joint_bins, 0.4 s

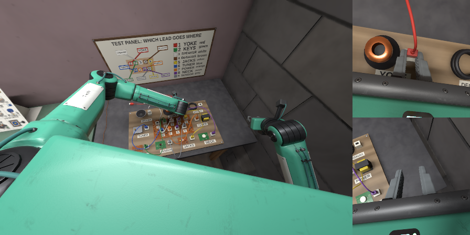R joints 0 35 -7 138 19 -86 -159, 499 -304 238, 70 0 -71, 10 -99 10, 30. L joints 72 22 -112 93 31 -76 116, 627 117 55, 57 24 -79, 39 -92 -1, 17. Torso joints 780. Base. Camera 123 13 737, 52 11 -85, 20 -98 0

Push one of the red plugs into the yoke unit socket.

128 128 128 128 128 128 128 69 127 127 128 126 127 129 128 0 128 128 128 128
